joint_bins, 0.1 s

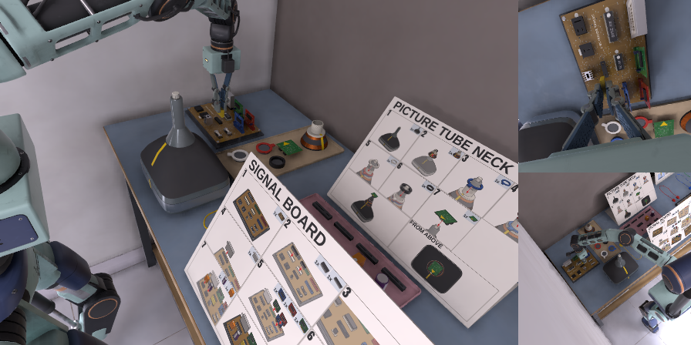R joints -13 75 43 52 -44 67 -43, 595 339 95, -4 1 -100, 100 1 -3, 8. Torso joints 423. Base. Camera 182 -525 624, 43 64 -64, 86 -51 6

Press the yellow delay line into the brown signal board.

123 133 128 118 128 130 126 0 128 128 128 128
